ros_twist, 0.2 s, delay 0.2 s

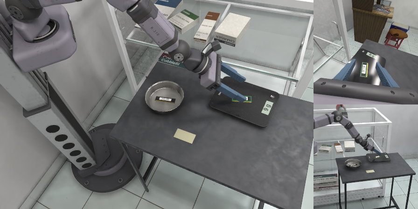R 649 -383 78, 67 -39 -63, -50 -86 0, 79. Camera 257 -838 787, 10 59 -80, 93 -34 -13

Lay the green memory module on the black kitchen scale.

twist: {linear: {x: -0.016, y: 0.009, z: 0.030}, angular: {x: 0.00, y: 0.00, z: 0.00}}
gripper: {position: 0.079}
